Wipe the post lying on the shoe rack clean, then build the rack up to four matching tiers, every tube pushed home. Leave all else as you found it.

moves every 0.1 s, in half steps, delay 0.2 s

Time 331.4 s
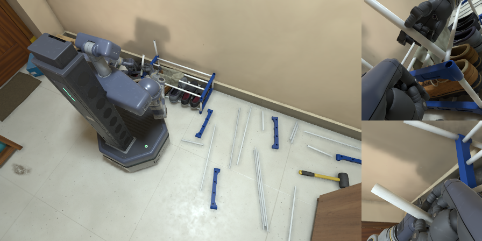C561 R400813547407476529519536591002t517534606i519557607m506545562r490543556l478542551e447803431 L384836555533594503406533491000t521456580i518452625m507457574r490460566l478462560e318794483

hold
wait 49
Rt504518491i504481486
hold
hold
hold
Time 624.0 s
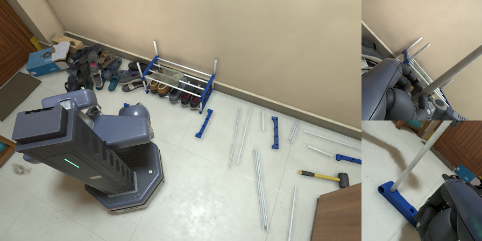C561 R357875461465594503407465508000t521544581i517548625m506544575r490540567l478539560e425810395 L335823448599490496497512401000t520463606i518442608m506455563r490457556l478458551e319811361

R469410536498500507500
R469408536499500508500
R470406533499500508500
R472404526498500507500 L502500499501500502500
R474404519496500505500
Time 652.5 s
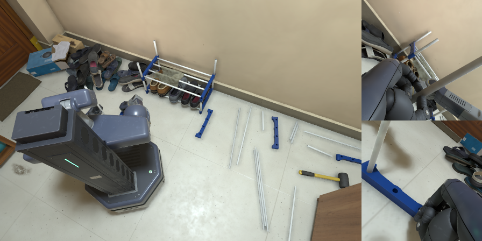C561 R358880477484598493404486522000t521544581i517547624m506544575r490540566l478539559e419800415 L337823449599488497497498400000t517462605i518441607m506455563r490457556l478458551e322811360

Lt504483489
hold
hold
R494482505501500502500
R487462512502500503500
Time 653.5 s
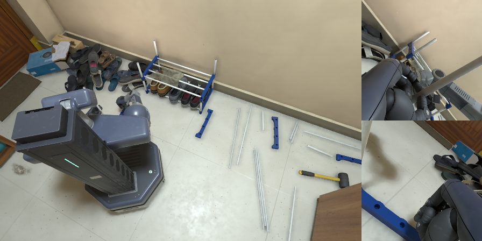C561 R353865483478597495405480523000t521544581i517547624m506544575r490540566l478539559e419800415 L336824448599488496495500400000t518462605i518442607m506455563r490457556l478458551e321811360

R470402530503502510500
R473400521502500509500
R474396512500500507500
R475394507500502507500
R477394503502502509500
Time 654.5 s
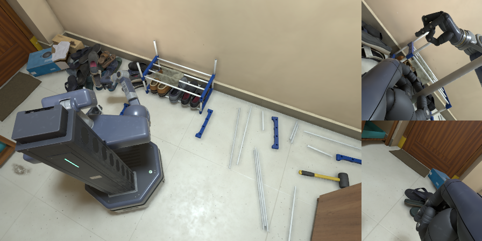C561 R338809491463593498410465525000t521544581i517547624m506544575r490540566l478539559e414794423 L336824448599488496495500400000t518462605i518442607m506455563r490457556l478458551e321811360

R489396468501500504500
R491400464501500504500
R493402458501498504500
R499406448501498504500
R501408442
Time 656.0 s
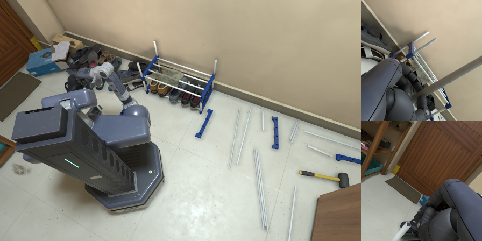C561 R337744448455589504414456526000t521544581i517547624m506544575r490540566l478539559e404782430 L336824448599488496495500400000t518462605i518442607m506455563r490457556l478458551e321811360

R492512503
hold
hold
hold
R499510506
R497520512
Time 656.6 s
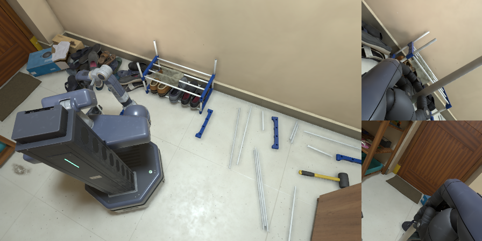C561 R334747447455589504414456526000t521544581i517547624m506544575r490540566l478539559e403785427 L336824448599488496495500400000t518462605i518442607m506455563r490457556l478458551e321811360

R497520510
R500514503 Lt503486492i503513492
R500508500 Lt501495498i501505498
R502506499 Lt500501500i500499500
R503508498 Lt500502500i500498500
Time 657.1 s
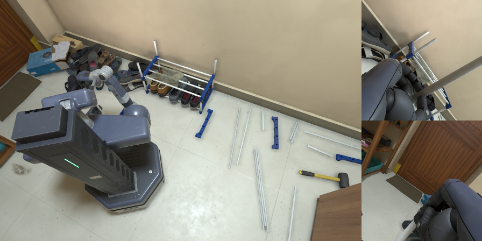C561 R333751449455589504414456526000t521544581i517547624m506544575r490540566l478539559e405787426 L336824448599488496495500400000t518462605i518442607m506455563r490457556l478458551e321811360

R502510496 Lt500503500i500497500
R504514495i500501500 L494502499t500504500i500496500
R504518495 L486502501t499509500i499490500m500501505r500502504l500502504
R502520496 L468502501t499510501m500502507r500501504l500501503
R500522497 L457504503i499495500m500502507r500502507l501502506
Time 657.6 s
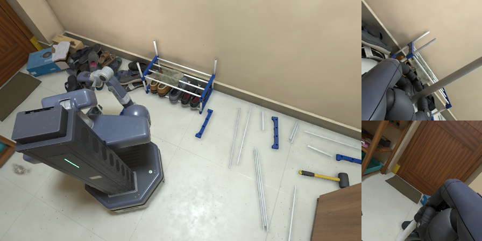C561 R334752448454589504415455526000t521544581i517549625m506544575r490540566l478539559e406788425 L336824448599488495495499400004t518466605i518438608m506455563r490457556l478458551e321811360

R500526497 L452504503501498504500t500504501i499499500m500500506l500500503
R499528498 L454500505502498509500m500500505r500500504l500500503
R499530498 L463494508504498515500r500500502l500500502
R499534498 L476490511505498524500r500500502
R499536498 L484486515509496531500
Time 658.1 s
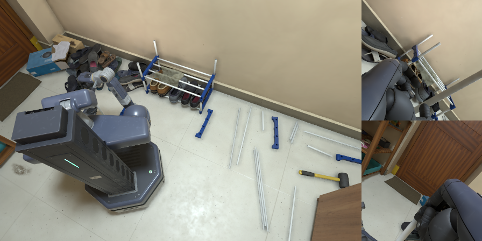C561 R335752448453588505415454526000t521544581i517549625m506544575r490540566l478539559e406789424 L325825449600491497497500400017t517476606i517430608m506456572r490459563l478460557e315810364

R497538500i500497499 L489482516508494534500r500500502l500500501
R497540500 L492482516508494534500
R497542500i501495498 L492484516508494534500
Ri501493498 L492484516508496534500l501501501
Ri501491497 L492482516507496535500e494498495
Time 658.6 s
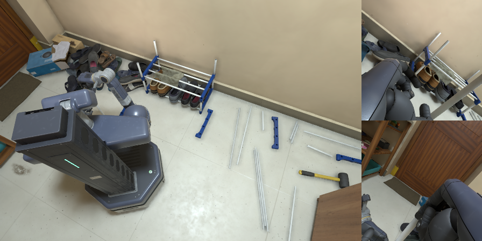C561 R335752448452588505416453526000t521544581i516553626m506544575r490540566l478539559e407790424 L320822453598519501500506400017t517476606i517430608m506457574r490459566l478460559e314810365

L492482516508494537500e494498495
Ri502490496 L491484514509494536500
Ri502489496 L494484515508496534500
Ri502489496 L494484515508496534500
L494486515508494534500
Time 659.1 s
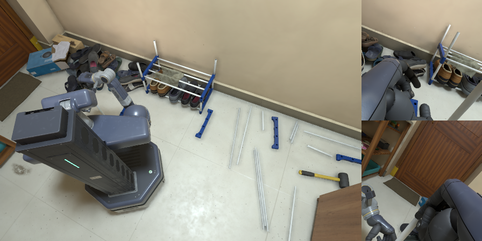C561 R335752448452587505416452526000t521544581i516552626m506544575r490540566l478539559e407790423 L317819457586550508501514401017t517476606i517430608m506457574r490459566l479461560e313810364

L495486516508494534500
L495486516508496534500
Ri501493497 L494486515508496534500
L495486514508494534500
Ri501494497 L496486515508494534500
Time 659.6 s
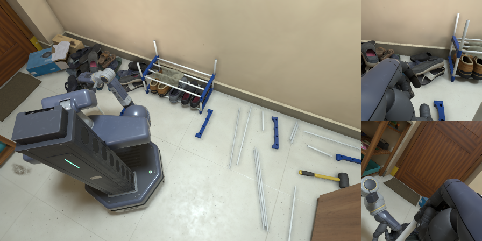C561 R335752448452587505416452526000t521544581i517548624m506544575r490540566l478539559e407790423 L315815462565575516499522402017t517476606i517430608m506457574r490459566l479461560e312810364

Ri501495497 L495488516509496536500
Ri501495498 L495488516509496536500
Ri501496498 L496488515508494534500
L496488515508494534500
Ri500497498 L495488514508496534500
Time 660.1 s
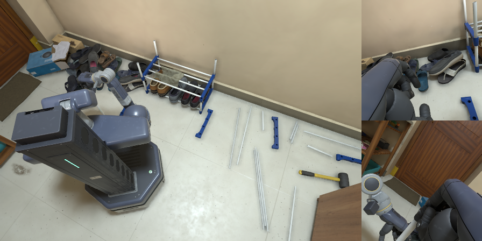C561 R335752448452588505416452526000t521544581i517548624m506544575r490540566l478539559e407790424 L312812467536590526495529405017t517476606i517430608m506457574r490459566l479461560e313810364

Ri500497498 L495490514506496531500
Ri500497498 L497492512505496524500
Ri500497498 L498494507504498515500
Ri500497498 L500498503502498506500
L501502502501500502500
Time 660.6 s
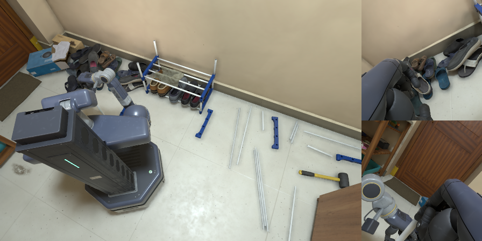C561 R335752448452588505416452526000t521544581i517550625m506544575r490540566l478539559e407790423 L310809471507594533490533406017t517476606i517430608m506457574r490459566l479461560e313810365

L500502500
hold
Ri501496498
hold
L498504501
hold
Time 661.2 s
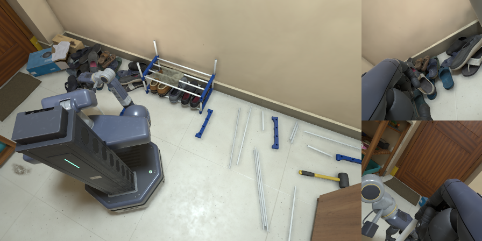C561 R335752448452588505416452526000t521544581i517551625m506544575r490540566l478539559e407790423 L310809471505594534489534407017t517476606i517430608m506457574r490459566l479461560e314810365

hold
L500502500
hold
Ri500495498
R496534498
R496520495
R496512495
R496508498
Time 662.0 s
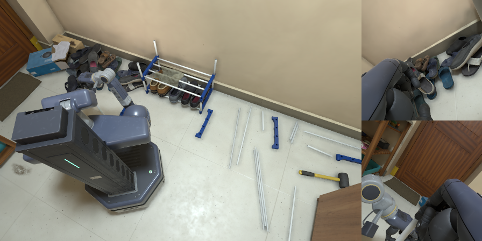C561 R335752448452588505416453526000t521544581i517551625m506544575r490540566l478539559e407790424 L309809471505594534489534407017t517476606i517430608m506457574r490459566l479461560e314810365

R499506498
hold
R500510497
R500516497
R500520497i499501500
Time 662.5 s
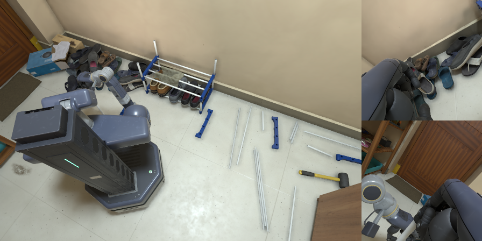C561 R334751448455589504414455526000t521543581i518546624m506544575r490540566l478539559e405788425 L309810471505594534489534407017t517476606i517430608m506457574r490459566l479461560e314810365

R502524499i499502500
R502528499i499502500
R500532497i499503500
R499534498i499503500
R499536498i499502500
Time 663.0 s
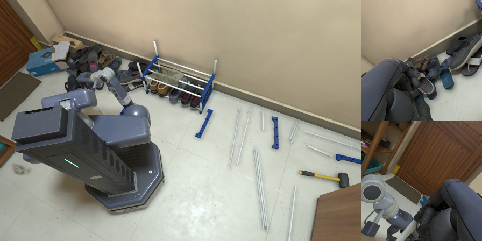C561 R335752448453588505415454526000t521543581i517548624m506544575r490540566l478539559e406789424 L309809471505594534489534407017t517476606i517430608m506457574r490459566l479461560e314810365

R499538498
R497540500
R496540498i500497499
Ri501494498
Ri501492497
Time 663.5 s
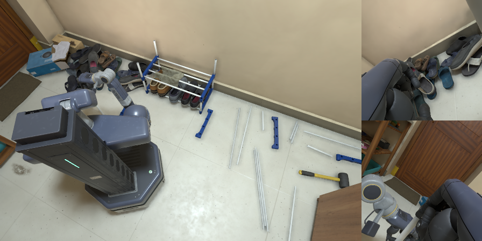C561 R335752448452588505416452526000t521544581i516556627m506544575r490540566l478539559e407790423 L309809471505594534489534407017t517476606i517430608m506457574r490459566l479461560e314810365

Ri501491497
Ri501490497
R496532498i501490497
R498518497i502489496
R498510497i501491497
R498506497i501494497
R498506497
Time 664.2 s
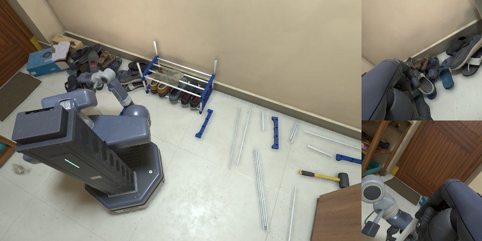C561 R335752447453588505416453526000t521544581i517551625m506544575r490540566l478539559e407790424 L309810471505594534489534407017t517476606i517430608m506457574r490459566l479461560e314810365

Ri500498499
R500510497
R500516497
R500520497i500500499
R502526499i500501500
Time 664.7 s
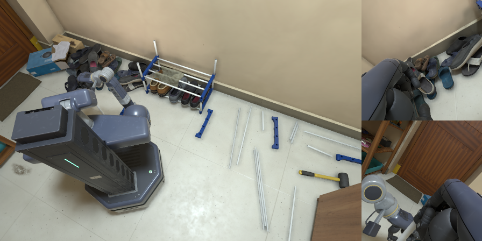C561 R335751447455589504415455526000t521543581i518545623m506544575r490540566l478539559e406788425 L309810471505594534489534407017t517476606i517430608m506457574r490459566l479461560e314810365

R502530499i499502500
R500532497i499503500
R499536498i499503500
R499538498i499504501
R499540498
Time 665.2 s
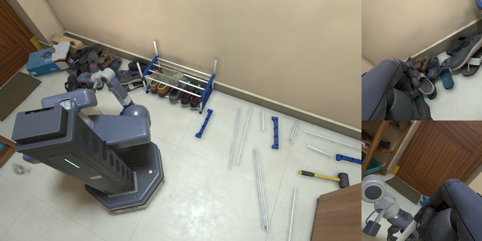C561 R335752447453588505415454526000t521543581i517548624m506544575r490540566l478539559e407790424 L309809471505594534489534407017t517476606i517430608m506457574r490459566l479461560e314810365

R497542500i500499499
R496540498i500498499
hold
Ri500495498
R496538498i501492498
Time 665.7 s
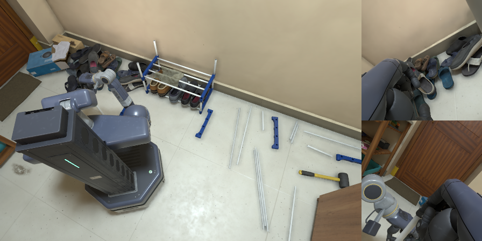C561 R336753447452587505416452526000t522544581i515559627m506544575r490540566l478539559e407791423 L309810471505594534489534407017t517476606i517430608m506457574r490459566l479461560e314810365

Ri501491498
R500530497i501490497
R507518492i502489497
R507508492i502488496
R502504496i502489496
R498504497i502490496
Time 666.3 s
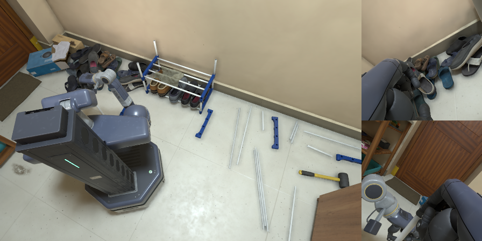C561 R336752446453588505416453526000t522544581i516557627m506544575r490540566l478539559e407791423 L309810471505594534489534407017t517476606i517430608m506457574r490459566l479461560e314810365

hold
R499510498i501495497
R502518499i500500499
R503522498i499501500
R502526496i499502500
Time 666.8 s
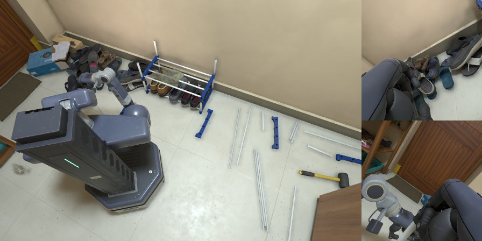C561 R337751446454589504415455526000t521543581i518543623m506544575r490540566l478539559e406789425 L309810471505594534489534407017t517476606i517430608m506457574r490459566l479461560e314810365

R500530497i499502500
R499534498i499502500
R499538498i500500499
R497540500i500501500
R497542500i499501500
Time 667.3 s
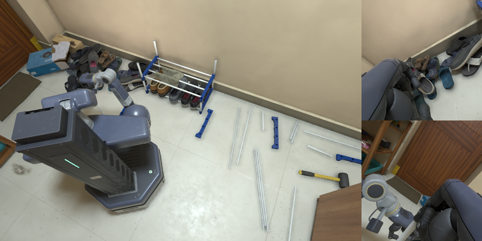C561 R337752446453588505415454526000t521543581i517547624m506544575r490540566l478539559e407790424 L309809471505594534489534407017t517476606i517430608m506457574r490459566l479461560e314810365

R496544498
R496546498i500498499
hold
Ri500495498
hold
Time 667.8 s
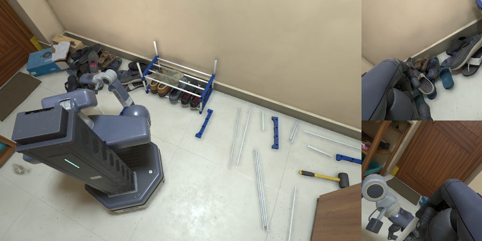C561 R337752446452587505416452526000t522544581i516557627m506544575r490540566l478539559e408791423 L309810471505594534489534407017t517476606i517430608m506457574r490459566l479461560e314810365

Ri501491497
hold
Ri502487497
R494532502i502486496
R490518507i502485496
R489510508i502484495
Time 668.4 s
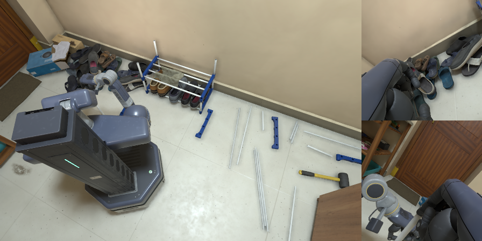C561 R337753446451587506416452526000t522544581i515561628m506544575r490540566l478539559e408792422 L309809471505594534489534407017t517476606i517430608m506457574r490459566l479461560e314810365

R492506503i502486495
R497508500i502490496
R499508498i502492496
R499512498i501497498
R500518497i499500500
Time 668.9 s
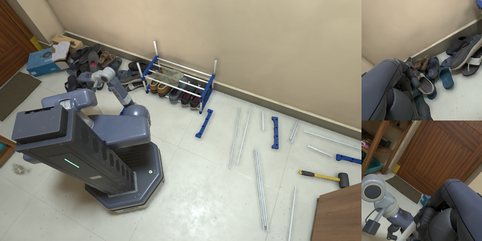C561 R336751447454589504415455526000t521543581i518544623m506544575r490540566l478539559e406789425 L309810471505594534489534407017t517476606i517430608m506457574r490459566l479461560e314810365

R502524496i499499499
R500528497i499502500
R499534498i499501500
R499536498
R500538500i499503501
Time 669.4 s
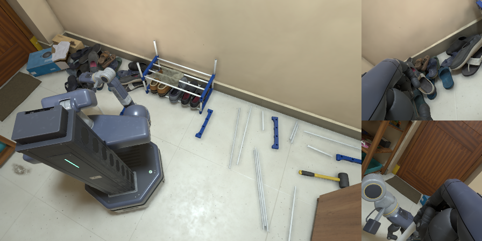C561 R336752447454588505415454526000t522544581i518544623m506544575r490540566l478539559e407789424 L309809471505594534489534407017t517476606i517430608m506457574r490459566l479461560e314810365

R500540500i500495498
R499542498
R497542500i502484496
R497542500i502483495
Ri503482495
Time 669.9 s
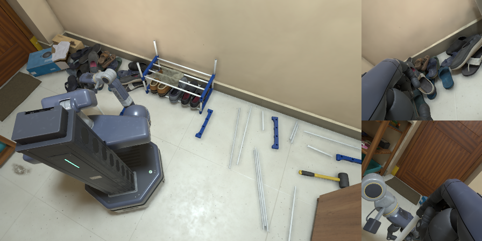C561 R337753447452588505416452526000t522544581i515559627m506544575r490540566l478539559e408791423 L309810471505594534489534407017t517476606i517430608m506457574r490459566l479461560e314810365

Ri503481494
Ri503481494
Ri503482494
Ri503482493
Ri503484494
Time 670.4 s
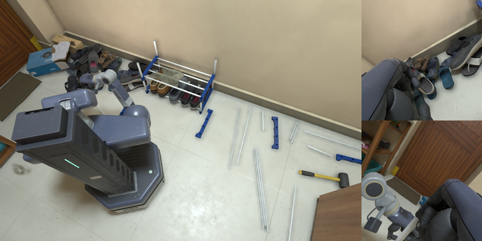C561 R336754447452588505416452526000t522544581i516554626m506544575r490540566l478539559e408792422 L309809471505594534489534407017t517476606i517430608m506457574r490459566l479461560e314810365

Ri503486494
R497540500
R497544500
R497548500i501494497
R496552501i500497499
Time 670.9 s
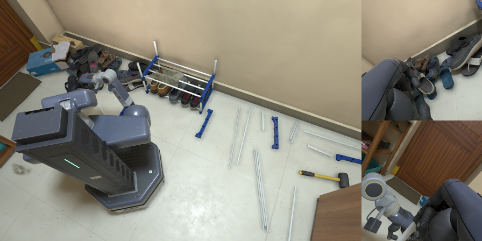C561 R337753447452588505416453526000t522544581i518542622m506544575r490540566l478539559e408791423 L309809471505594534489534407017t517476606i517430608m506457574r490459566l479461560e314810365

R496556501i500499500
R496558501i500500501
R496560501
Ri501495498
hold
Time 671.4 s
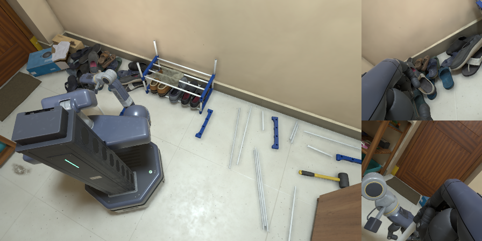C561 R337753447452588505416452526000t521543581i518545624m506544575r490540566l478539559e408792422 L309809471505594534489534407017t517476606i517430608m506457574r490459566l479461560e314810365

Ri500494498
Ri501491497
Ri502487496
Ri502486496
hold
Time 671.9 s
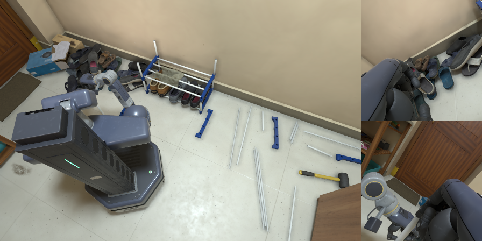C561 R337754447451587506416452526000t522544581i516557627m506544575r490540566l478539559e409793421 L309809471505594534489534407017t517476606i517430608m506457574r490459566l479461560e314810365

Ri502485495
R498536501i502484495
R498524501i503483494
R500514500i503481493
R502508496i503482493
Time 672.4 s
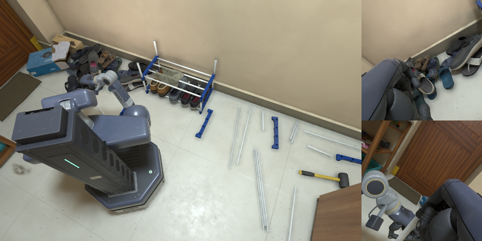C561 R337755447452588505416452526000t522544581i516555627m506544575r490540566l478539559e409793421 L309809471505594534489534407017t517476606i517430608m506457574r490459566l479461560e314810365

R505508496i503484493
hold
R499512498
R496518501i501496498
R494524502i500497499
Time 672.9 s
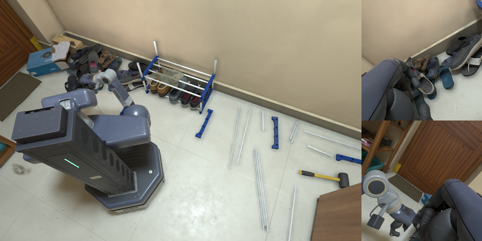C561 R337755447455589504415455526000t521542581i519539621m506544575r490540566l478539559e408791423 L309810471505594534489534407017t517476606i517430608m506457574r490459566l479461560e314810365

R494528502i500498499
R496532501i500498499
R496536501i500499500
R496538501i499500500
R497540500i500497499
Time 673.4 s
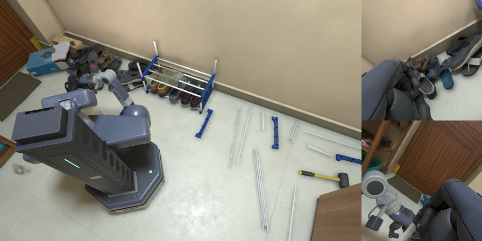C561 R336755447453588505415454526000t521543581i518541622m506544575r490540566l478539559e408792422 L309809471505594534489534407017t517476606i517430608m506457574r490459566l479461560e314810365

R497542500i500496498
R498544501i500497499
R498544501
hold
Ri501490497
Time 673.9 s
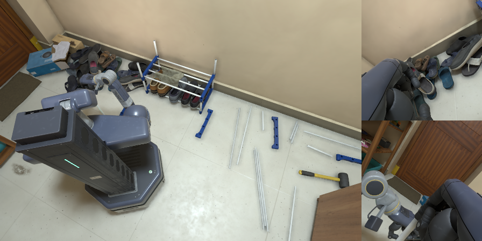C561 R336755447452588505416453526000t522544581i516553626m506544575r490540566l478539559e409792422 L309809471505594534489534407017t517476606i517430608m506457574r490459566l479461560e314810365

hold
Ri501488496
R497542500
R496546501i502485495
R496546501i503482494
Ri503480494
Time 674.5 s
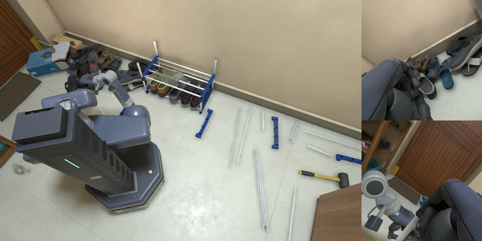C561 R336756447452587505416452526000t522544581i515558627m506544575r490540566l478539559e409793421 L309809471505594534489534407017t517476606i517430608m506457574r490459566l479461560e314810365

Ri503479493
Ri504478492
Ri504478492
Ri504477492
Ri504477491
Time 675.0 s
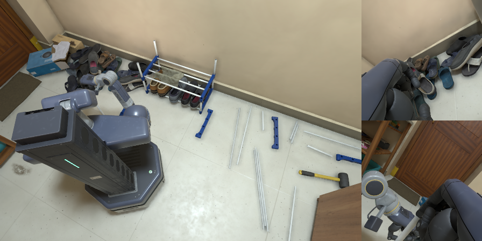C561 R336756447451587506417451526000t522544581i516557627m506544575r490540566l478539559e409793421 L309809471505594534489534407017t517476606i517430608m506457574r490459566l479461560e314810365

hold
R497544500i505477490
R502538499i505478490
R505524496
R506504495i504485492
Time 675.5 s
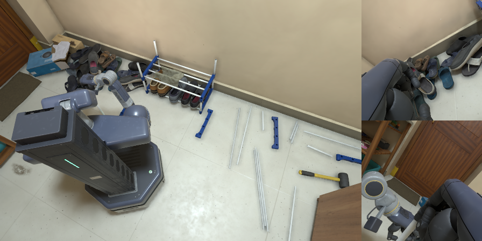C561 R336755447451587506416452526000t522544581i517547624m506544575r490540566l478539559e409793421 L309809471505594534489534407017t517476606i517430608m506457574r490459566l479461560e314810365

R510482500499500496500i504488493
R516458505503504500500i503489494
R532448516506510505500i501497499
R550456530510514510500i499505503
R567466542510518513500i499506502
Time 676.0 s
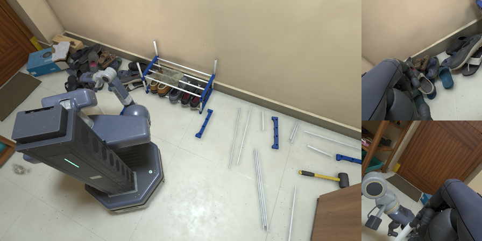C561 R339750447455589505415455527000t521542581i519535619m506544575r490540566l478539559e407788426 L309810471505594534489534407017t517476606i517430608m506457574r490459566l479461560e314810365

R576472550511520514500i499504502
R578474554514522515500i499506502e529514498
R580476552514522515500i499505502e526514495
R579476551514522515500
R577476552514524515500i500501500
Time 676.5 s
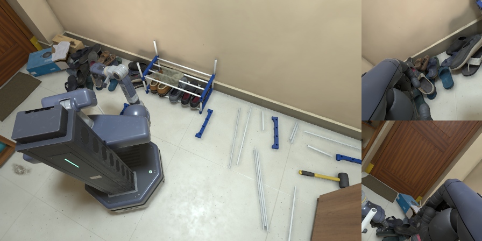C561 R356740460447582522427442536000t522544581i518544623m506544575r490540566l478539559e413788429 L309810471505594534489534407017t517476606i517430608m506457574r490459566l479461560e314810365

R577476552514524515500i500501500
R578476554514522515500i500501500
R578476554514522515500
R577476552514524515500
R573476550514522515500
